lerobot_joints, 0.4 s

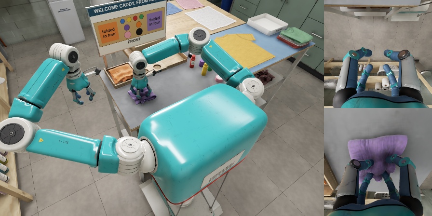R joints 112 20 -88 82 110 -77 -57, 426 51 30, 0 1 -100, -74 67 0, 28, tips 0 -21 123, 32 0 123, 0 21 124, -25 0 124. L joints 90 78 -55 107 -70 107 -82, 421 317 158, -1 -1 -100, -72 -70 1, 40, tips 0 27 123, 27 0 123, 0 -27 123, -27 0 123. Torso joints 327. Base. Camera -200 326 747, 53 -35 -78, -53 -85 2
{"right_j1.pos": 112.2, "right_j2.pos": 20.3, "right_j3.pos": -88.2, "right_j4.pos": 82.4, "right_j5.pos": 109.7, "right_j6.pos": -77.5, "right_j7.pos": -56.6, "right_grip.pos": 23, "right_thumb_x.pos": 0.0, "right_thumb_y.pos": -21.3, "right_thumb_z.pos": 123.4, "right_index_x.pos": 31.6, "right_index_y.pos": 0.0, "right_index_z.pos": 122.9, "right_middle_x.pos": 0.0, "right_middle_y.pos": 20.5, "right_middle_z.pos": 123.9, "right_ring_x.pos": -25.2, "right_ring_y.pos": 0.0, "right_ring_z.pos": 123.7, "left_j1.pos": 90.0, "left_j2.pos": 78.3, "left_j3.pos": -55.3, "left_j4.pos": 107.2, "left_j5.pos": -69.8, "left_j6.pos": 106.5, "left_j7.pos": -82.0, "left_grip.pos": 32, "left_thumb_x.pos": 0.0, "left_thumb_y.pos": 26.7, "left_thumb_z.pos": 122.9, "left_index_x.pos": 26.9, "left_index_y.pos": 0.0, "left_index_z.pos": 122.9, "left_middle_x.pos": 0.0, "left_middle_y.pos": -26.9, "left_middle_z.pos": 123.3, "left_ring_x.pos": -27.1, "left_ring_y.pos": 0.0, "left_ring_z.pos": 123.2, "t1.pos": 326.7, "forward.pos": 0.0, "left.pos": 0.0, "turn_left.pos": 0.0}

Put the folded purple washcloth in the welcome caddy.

{"right_j1.pos": 114.2, "right_j2.pos": 21.1, "right_j3.pos": -87.8, "right_j4.pos": 81.9, "right_j5.pos": 111.9, "right_j6.pos": -78.8, "right_j7.pos": -57.5, "right_grip.pos": 7, "right_thumb_x.pos": 0.0, "right_thumb_y.pos": -19.8, "right_thumb_z.pos": 122.9, "right_index_x.pos": 31.8, "right_index_y.pos": 0.0, "right_index_z.pos": 122.9, "right_middle_x.pos": 0.0, "right_middle_y.pos": 10.9, "right_middle_z.pos": 122.9, "right_ring_x.pos": -23.9, "right_ring_y.pos": 0.0, "right_ring_z.pos": 123.4, "left_j1.pos": 89.9, "left_j2.pos": 78.3, "left_j3.pos": -55.3, "left_j4.pos": 107.2, "left_j5.pos": -69.9, "left_j6.pos": 106.4, "left_j7.pos": -82.1, "left_grip.pos": 32, "left_thumb_x.pos": 0.0, "left_thumb_y.pos": 27.2, "left_thumb_z.pos": 123.1, "left_index_x.pos": 27.5, "left_index_y.pos": 0.0, "left_index_z.pos": 123.5, "left_middle_x.pos": 0.0, "left_middle_y.pos": -26.5, "left_middle_z.pos": 123.2, "left_ring_x.pos": -27.3, "left_ring_y.pos": 0.0, "left_ring_z.pos": 123.5, "t1.pos": 327.9, "forward.pos": 0.0, "left.pos": 0.0, "turn_left.pos": 0.0}
